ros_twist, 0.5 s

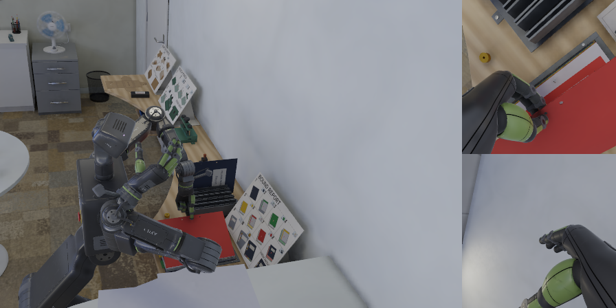R 140 -298 1512, 32 76 56, 75 -56 34, 96, tips 15 -12 123, 21 106 124, 4 106 125, -13 107 122, -28 104 102. L 384 83 916, 1 -71 -71, -4 -71 70, 0, tips 15 -43 123, 23 -55 124, 6 -54 124, -11 -43 56, -22 -42 51. Base. Camera -91 -1352 2117, 35 80 -50, 93 -34 10

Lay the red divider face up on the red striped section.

right_twist: {linear: {x: 0.000, y: 0.000, z: 0.000}, angular: {x: 0.00, y: 0.00, z: 0.00}}
right_gripper: {position: 0.096}
right_thumb: {thumb_x: 0.000, thumb_y: 0.000, thumb_z: 0.000}
right_index: {index_x: 0.000, index_y: 0.000, index_z: 0.000}
right_middle: {middle_x: 0.000, middle_y: 0.000, middle_z: 0.000}
right_ring: {ring_x: 0.000, ring_y: 0.000, ring_z: 0.000}
right_little: {little_x: 0.000, little_y: 0.000, little_z: 0.000}
left_twist: {linear: {x: 0.001, y: 0.023, z: -0.068}, angular: {x: 0.00, y: 0.00, z: 0.00}}
left_gripper: {position: 0.000}
left_thumb: {thumb_x: 0.000, thumb_y: 0.000, thumb_z: 0.000}
left_index: {index_x: 0.000, index_y: 0.000, index_z: 0.000}
left_middle: {middle_x: 0.000, middle_y: 0.000, middle_z: 0.000}
left_ring: {ring_x: 0.000, ring_y: 0.000, ring_z: 0.000}
left_little: {little_x: 0.000, little_y: 0.000, little_z: 0.000}
cmd_vel: {linear: {x: 0.000, y: 0.000}, angular: {z: 0.000}}
